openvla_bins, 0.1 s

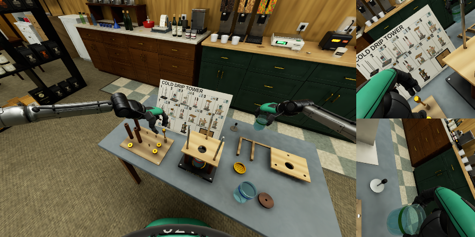R 470 6 710, 25 61 75, -33 -68 66, 51, tips 15 13 124, 24 79 125, 6 78 125, -10 40 62, -21 39 56. L -81 42 585, 15 74 65, -57 61 -56, 36, tips 15 -21 124, 24 -73 125, 6 -72 125, -10 -40 66, -21 -40 59. Base. Head 0 43. Camera 1390, 0 -70 -72

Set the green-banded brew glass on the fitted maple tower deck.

127 115 114 128 129 129 96 128 128 128 128 128 128 128 129 129 128 128 127 128 128 127 128 128 128 128 128 128 96 128 128 128 128 128 128 128 128 128 128 128 128 128 128 128 128 128 128 128 128
